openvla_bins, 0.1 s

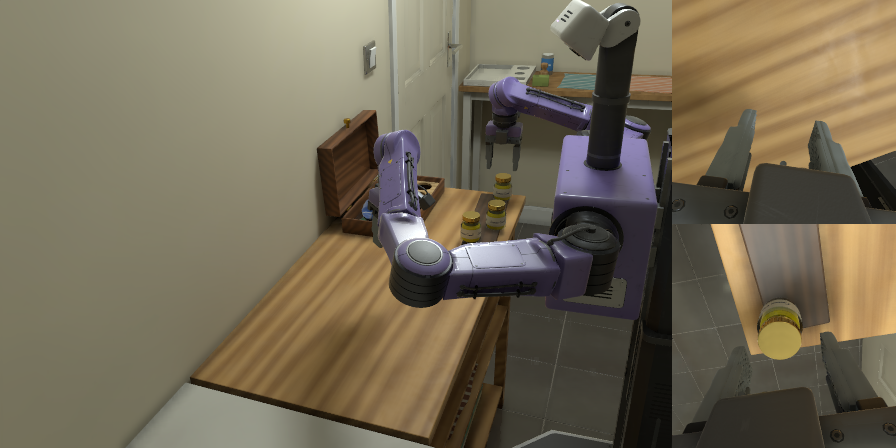R 478 -170 1884, 6 89 45, -92 -12 37, 63. L 117 26 1426, -3 82 57, 84 -29 46, 49. Base. Camera 1642, -7 -89 -45

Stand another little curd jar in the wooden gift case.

129 132 130 128 128 128 171 128 128 128 128 128 128 133 128 128 128
